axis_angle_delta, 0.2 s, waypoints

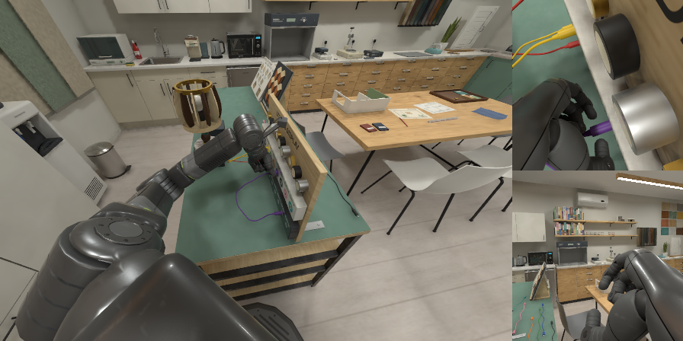R 384 -332 452, 38 79 -49, 78 1 62, 15, tips 17 25 107, 17 68 108, 6 43 75, -10 40 66, -22 39 60. L 454 247 167, 0 -55 -83, -62 -65 43, 16, tips 17 -25 107, 17 -68 108, 6 -45 69, -10 -40 61, -21 -40 55. Base. Head 35 44. Camera 60 46 609, 59 41 -69, 57 -82 0

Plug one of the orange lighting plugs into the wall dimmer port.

right position: 0.0 0.0 0.0; rotation: -0.50 -0.86 0.11 0.1; gripper: 1.5; thumb: 0.0 0.0 0.0; index: 0.0 0.0 0.0; middle: 0.0 0.0 0.1; ring: 0.0 0.0 0.0; little: 0.0 0.0 -0.2
left position: -0.1 0.1 0.0; rotation: -0.07 -0.56 0.83 0.8; gripper: 1.6; thumb: 0.0 0.0 0.0; index: 0.0 -0.1 0.0; middle: 0.0 0.0 0.4; ring: 0.0 0.1 0.3; little: 0.0 0.0 0.2
base: 0.0 0.0 0.0
head: -1.0 -0.9
